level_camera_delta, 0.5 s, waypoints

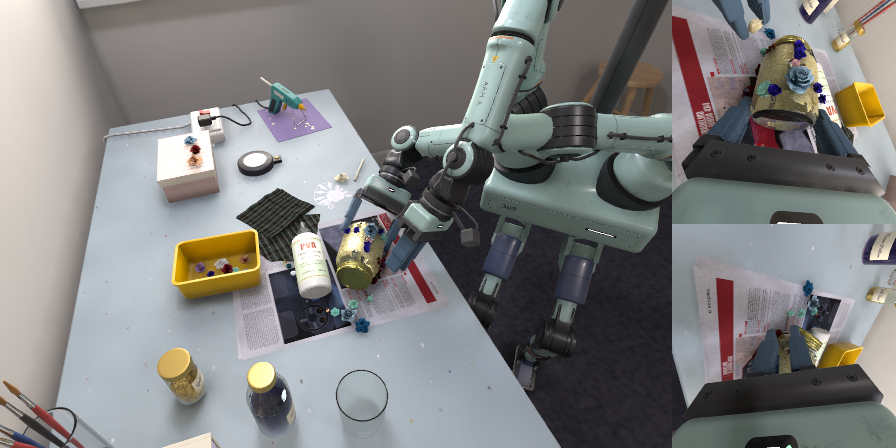R 91 601 512, -50 83 -25, -62 -55 -56, 19. L 35 630 614, -46 54 -71, -87 -45 22, 87. Camera 679, -3 69 72, 100 5 0

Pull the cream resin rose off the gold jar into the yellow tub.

R469446497500500500495 L500500500500500500490
